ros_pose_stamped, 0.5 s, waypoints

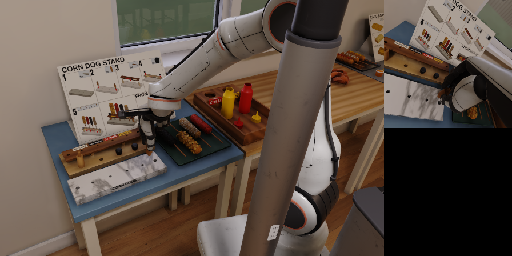R 529 268 101, 3 2 -100, 100 6 3, 13, tips 22 49 176, 34 84 178, 9 83 177, -15 61 79, -31 60 72. Base. Camera -327 346 749, 80 -21 -56, -23 -97 4
pose: {position: {x: 0.5287, y: 0.2679, z: 0.1010}, orientation: {x: 0.685, y: 0.728, z: 0.015, w: 0.005}}
gripper: {position: 0.0128}
thumb: {thumb_x: 0.0216, thumb_y: 0.0495, thumb_z: 0.1757}
index: {index_x: 0.0336, index_y: 0.0842, index_z: 0.1776}
middle: {middle_x: 0.0089, middle_y: 0.0829, middle_z: 0.1773}
ring: {ring_x: -0.0146, ring_y: 0.0611, ring_z: 0.0794}
little: {little_x: -0.0313, little_y: 0.0595, little_z: 0.0722}
base: {forward: 0.0000, left: 0.0000, turn_left: 0.000}

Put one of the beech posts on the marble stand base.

pose: {position: {x: 0.5240, y: 0.2490, z: 0.0897}, orientation: {x: 0.698, y: 0.716, z: 0.009, w: 0.007}}
gripper: {position: 0.0004}
thumb: {thumb_x: 0.0225, thumb_y: 0.0588, thumb_z: 0.1731}
index: {index_x: 0.0326, index_y: 0.0789, index_z: 0.1759}
middle: {middle_x: 0.0087, middle_y: 0.0782, middle_z: 0.1753}
ring: {ring_x: -0.0149, ring_y: 0.0616, ring_z: 0.0790}
little: {little_x: -0.0306, little_y: 0.0594, little_z: 0.0722}
base: {forward: 0.0000, left: -0.0006, turn_left: 0.000}
